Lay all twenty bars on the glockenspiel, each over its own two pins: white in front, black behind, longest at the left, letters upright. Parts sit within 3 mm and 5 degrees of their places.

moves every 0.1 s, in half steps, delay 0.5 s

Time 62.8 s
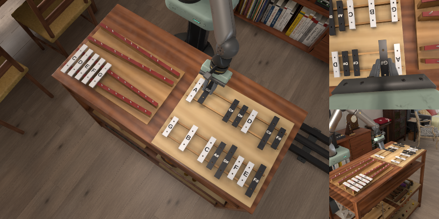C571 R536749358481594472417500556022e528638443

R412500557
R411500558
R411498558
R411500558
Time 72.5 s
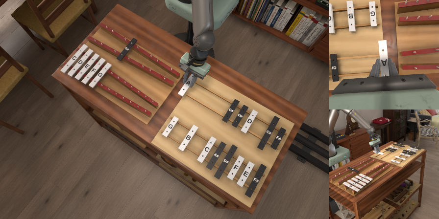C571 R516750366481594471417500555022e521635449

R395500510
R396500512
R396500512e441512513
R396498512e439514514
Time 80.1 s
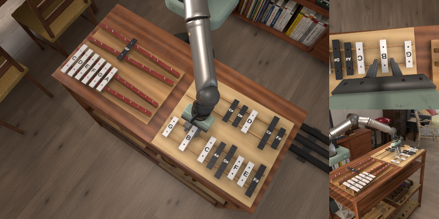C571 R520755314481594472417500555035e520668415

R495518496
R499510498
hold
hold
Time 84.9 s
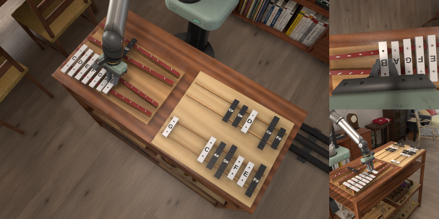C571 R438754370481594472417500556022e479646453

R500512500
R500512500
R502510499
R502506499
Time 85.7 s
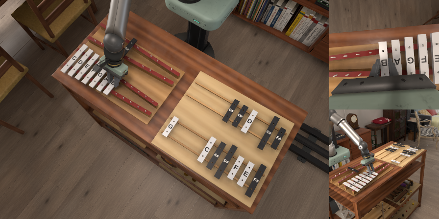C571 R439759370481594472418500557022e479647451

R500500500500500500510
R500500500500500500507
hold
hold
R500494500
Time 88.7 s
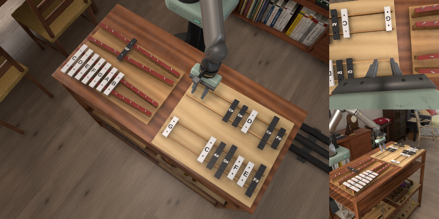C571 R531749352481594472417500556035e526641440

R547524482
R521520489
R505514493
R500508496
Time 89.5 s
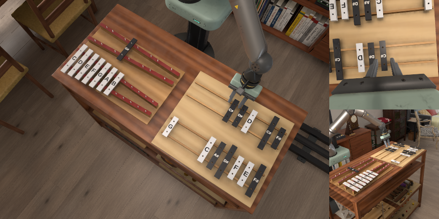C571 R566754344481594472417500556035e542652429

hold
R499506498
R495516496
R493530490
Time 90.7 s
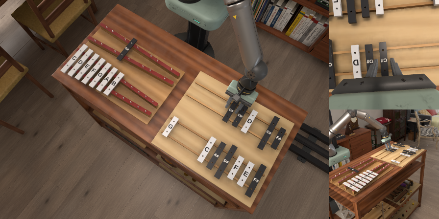C571 R565763341481594472417500556035e543657425

hold
hold
hold
hold
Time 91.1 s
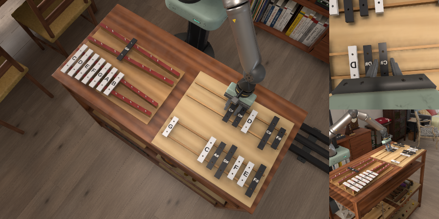C571 R564766340481594472417500556035e543659423

hold
R500490500
R500478500
R496460502
R489444506
R470436520
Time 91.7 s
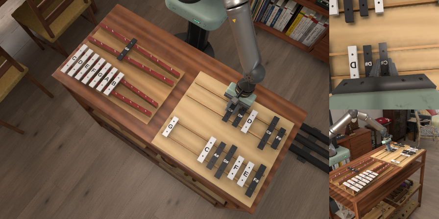C571 R564766340481594472417500556022e543659423

R448442534
R427462545
R417484553e452456546
R412496555
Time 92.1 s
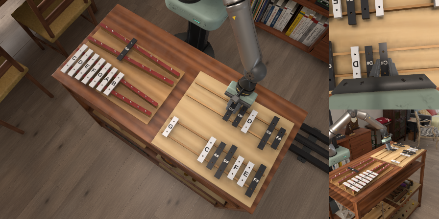C571 R564761340481594471417500555022e542656425

R412498555
R412498557
R412500557
R412500557500502500500
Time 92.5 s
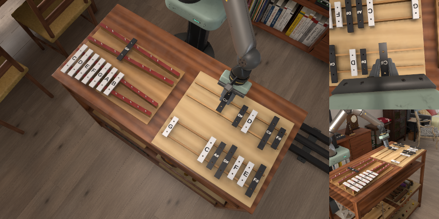C571 R553749347481594471417500555022e535645434

R413500554
R413500554
R412500555
R412498557
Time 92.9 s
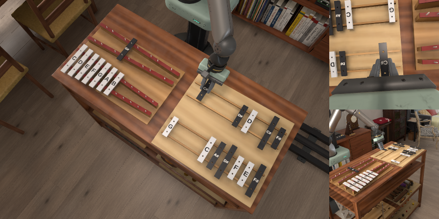C571 R534749359481594471417500555022e526637445

R414500556
R413500554
R412500555
R415502553
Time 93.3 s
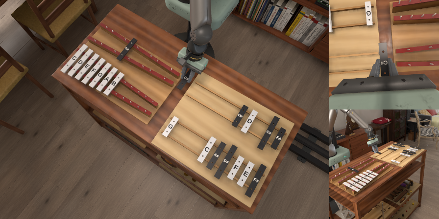C571 R514749372481594471417500556022e520632454

R420506551501502502500
R437510540
R457514529
R475516517
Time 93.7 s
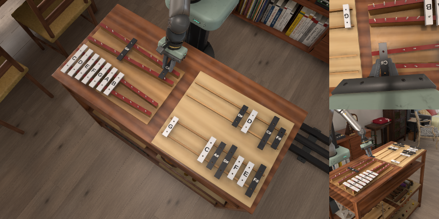C571 R495749384481594471417500556022e514629463

R488514506
R496512502
R500508500
R500504500
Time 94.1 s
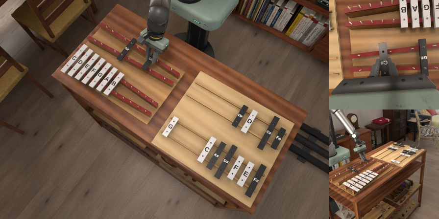C571 R478750395480594472418500557022e509628469

R500502500
hold
hold
hold
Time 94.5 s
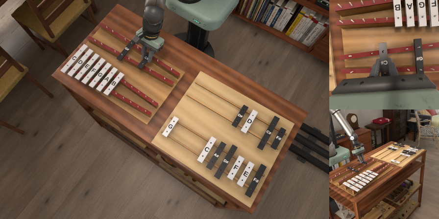C571 R474753397480594472418500557022e507628467

R498504501
R498506501499498498500
R498508501
R498508501
R502510499
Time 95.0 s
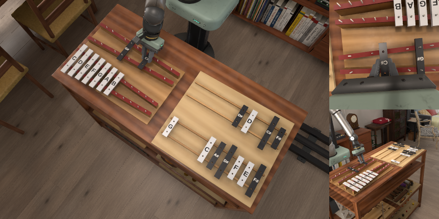C571 R475754397480594472418500557022e507629467

R502510499
R500510500
R499510503
R501510502
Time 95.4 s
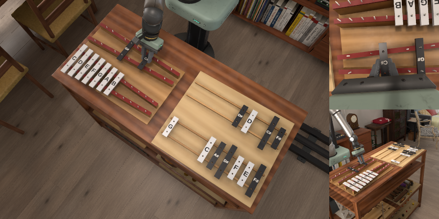C571 R474755397481594471417500556022e505629466

R500508500
R499506498
hold
hold
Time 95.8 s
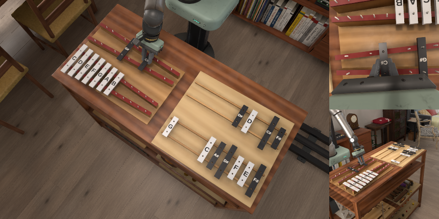C571 R474758397481594471417500556022e505630464

hold
R500502500502500499510
R500502500502500499507
R500500500500500500500
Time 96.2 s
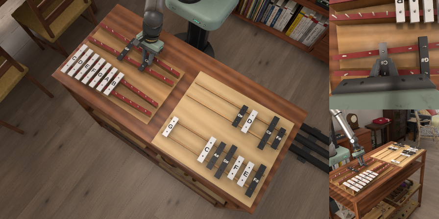C571 R474759397481594471417500556022e505630463

hold
R500494500
R500486500
R505474497
R516462492
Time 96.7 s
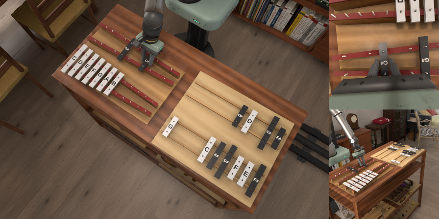C571 R474760397481594472417500556029e504631462

R536460479500500500506
R562470463
R581482453
R590492448
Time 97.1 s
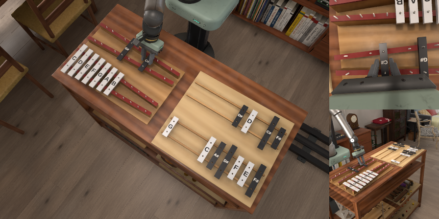C571 R474757397481594472417500556029e505630464

R594498446e524508467
R594502446
R593500445
R596500445
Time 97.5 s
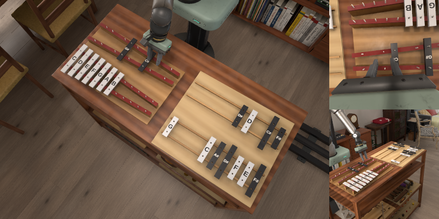C571 R485750391481594472417500556035e510628467

R596500445
R594500446
R594500446
R596500445
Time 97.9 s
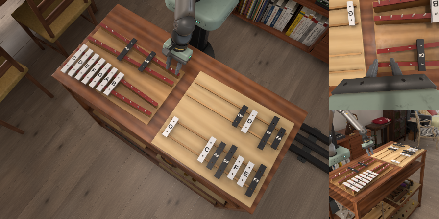C571 R505749380481594472417500556035e516629461

R595500444
R593502445
R594502446
R596500445
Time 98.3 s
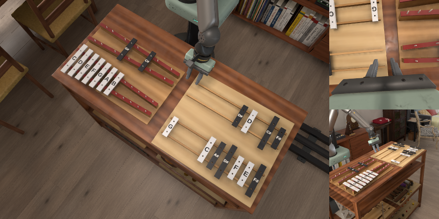C571 R526749367481594472417500556035e523633451

R594500446
R591500446500498500500e538548453
R593502445e540556452
R591506446
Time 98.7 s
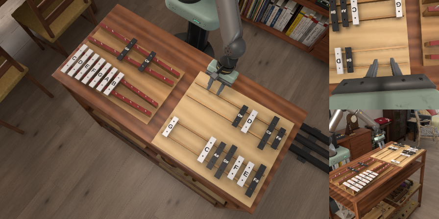C571 R547750355481594472417500556035e531640441

R581512451
R561520457
R537524467
R515520481
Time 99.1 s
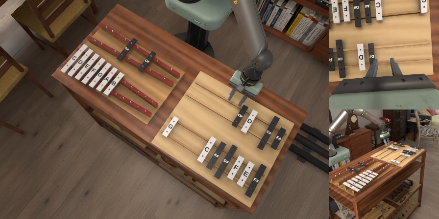C571 R568749343481594472417500556035e541649431

R504514491
R500508496
hold
hold
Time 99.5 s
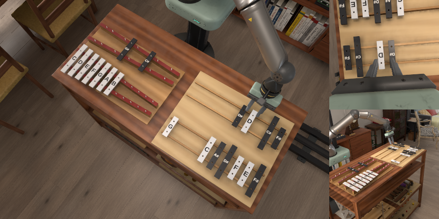C571 R584753333481594472417500556035e550663422

hold
R498508496
R497516495
R493530490
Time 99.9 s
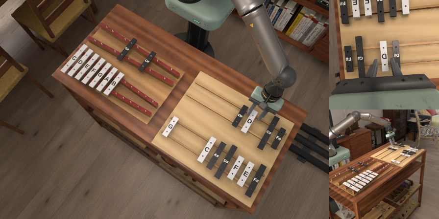C571 R585755331481594472417500555035e552667420

R492538489
R492538489498500501500
R495530491
R497518495
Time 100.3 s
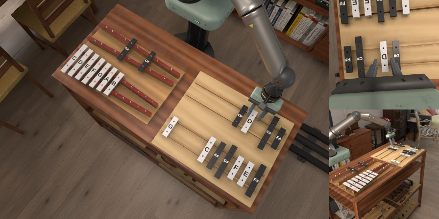C571 R584757330481594472417500555035e552668419

R498510496
hold
hold
R500500500500500500478
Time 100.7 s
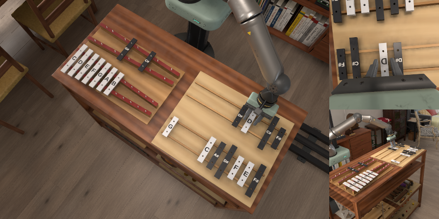C571 R583764328481594471417500556035e553672417

hold
hold
hold
hold
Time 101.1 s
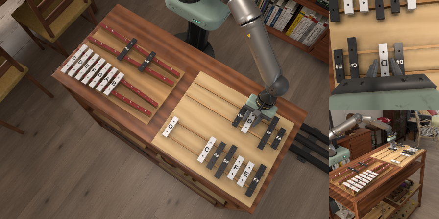C571 R582766328481594471417500555035e553674416

hold
R500490500
R498478501
R494458501
R486442503
R464436510
R437442517
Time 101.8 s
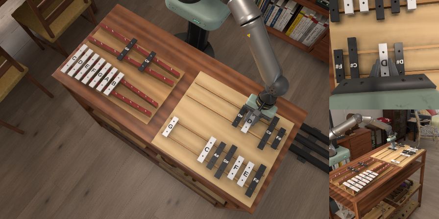C571 R582766328481594471417500555022e553674416

R414462520
R402484524e440452523
R398496524e440458523
R396498525e445462524
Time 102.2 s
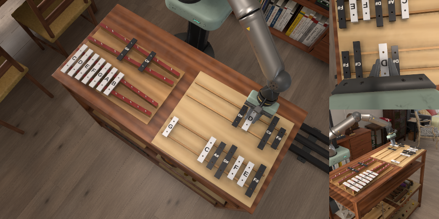C571 R580756328481594471417500555022e551669418

R398500526500502500500e449466524
R399500526
R398500526
R397500527
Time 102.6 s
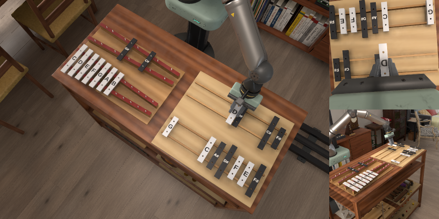C571 R561749333481594471417500555022e540657424

R396500525
R396500525
R398500526
R398500526503502501500
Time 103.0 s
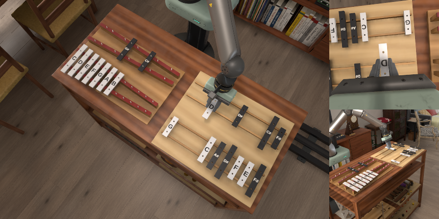C571 R538749339481594471417500556022e529649430

R398498524
R398500524500500500500
R398500526
R398500526
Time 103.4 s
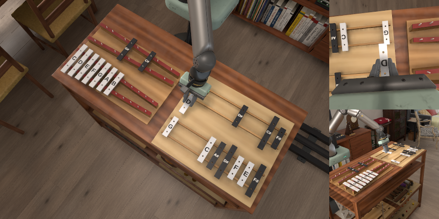C571 R515749344481594471417500556022e518644435

R398498524e446502522
R398500524e444504523
R398502526
R407506524
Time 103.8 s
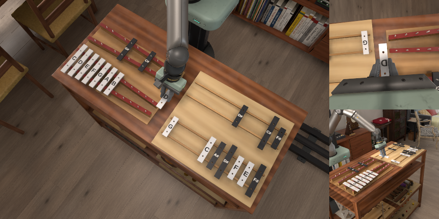C571 R493749350481594472417500556022e508642440

R424510519
R446514513
R470516507
R486516503
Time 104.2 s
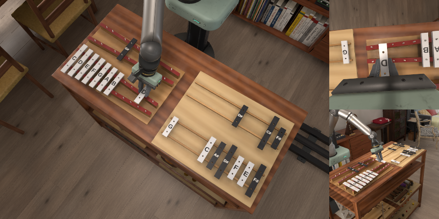C571 R470749356481594472417500556022e497642445

R496512502
R500506500
R500504500
hold
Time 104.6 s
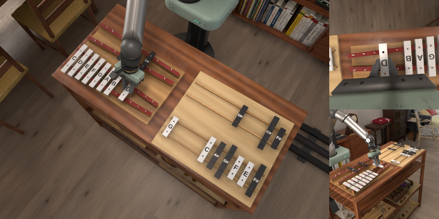C571 R455752359481594472417500556022e488645447

hold
hold
R500502500
R501506497
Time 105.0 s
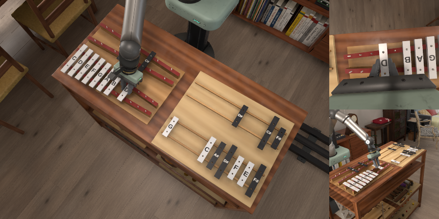C571 R454754360481594472417500556022e487646446

R501508497
R499508498
R500508500
R500510500
R501512502
R498512501
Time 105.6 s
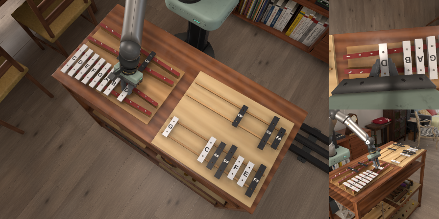C571 R454755360481594472417500556022e487646446

R500510500
R500508500
R500506500
R500504500
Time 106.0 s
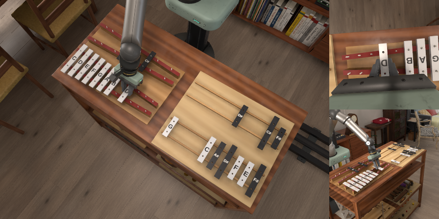C571 R454757359481594472417500556022e487647445

hold
hold
R500500500500500500510
R500500500500500500507
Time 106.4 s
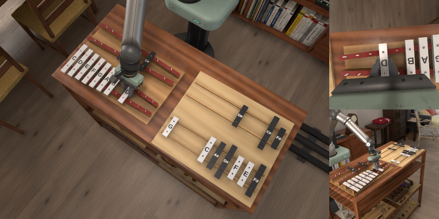C571 R454759359481594472417500556022e486648444

hold
R500492500
R502482499
R510466497
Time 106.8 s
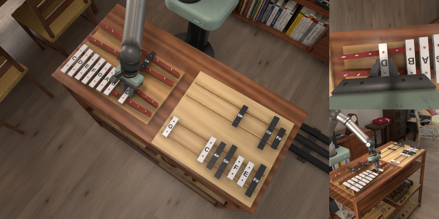C571 R454760359481594472417500556022e486648443

R522456495500500500506
R550462492
R578474489
R595488484
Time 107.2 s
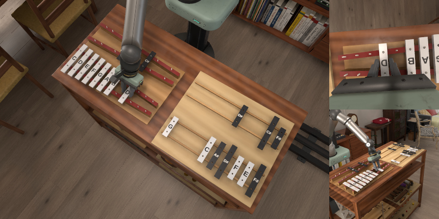C571 R454759359481594472417500556029e486648444

R602496483
R605498481
R604500484e545496488
R604500484e543498487
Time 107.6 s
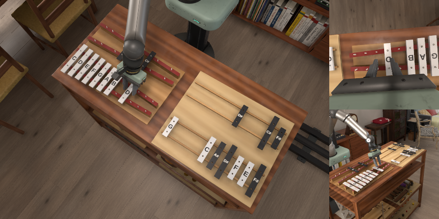C571 R460751358481594472417500556035e491644446

R603500482
R605500481
R605502481
R604500484
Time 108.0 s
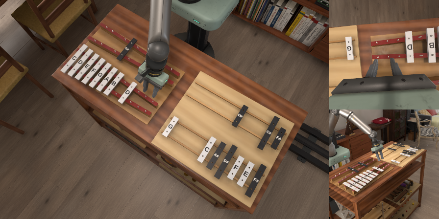C571 R482749355480594472417500556035e503641444

R604500484
R603500482
R605500481
R605500481
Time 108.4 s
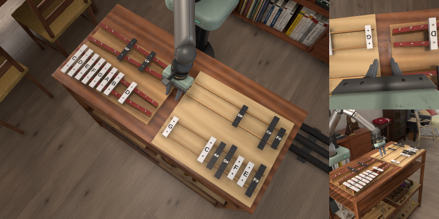C571 R505749351480594472417500556035e513641440

R605500481500498500500
R604502484
R604500484e543528478
R601504481
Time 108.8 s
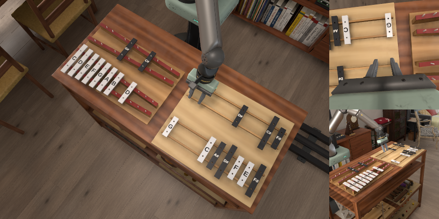C571 R528749347480594472418500557035e524643436

R595508479
R578516482
R554524483
R528524488
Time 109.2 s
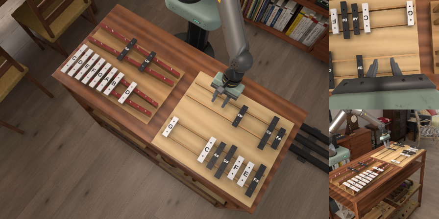C571 R551749343480594472417500556035e535648432

R511518492
R500510496
R498504496
hold
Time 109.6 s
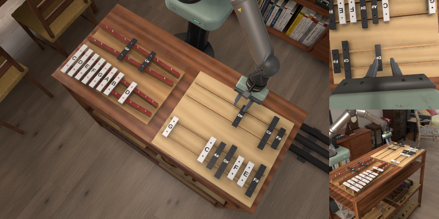C571 R572751339480594472417499556035e544656426

hold
R499508498
R497518495
R494532489
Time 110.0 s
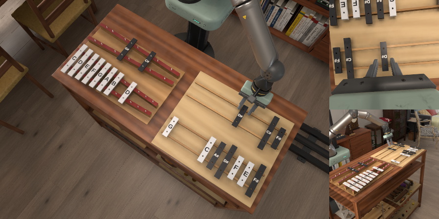C571 R575755337480594472417500556035e547660424

R492540489
R492538489499500498500
R494532492
R495520496
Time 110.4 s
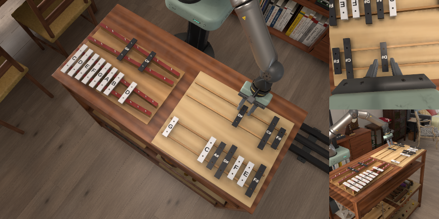C571 R575757336481594472417500556035e547660423

R498510496
hold
hold
R500500500500500500478
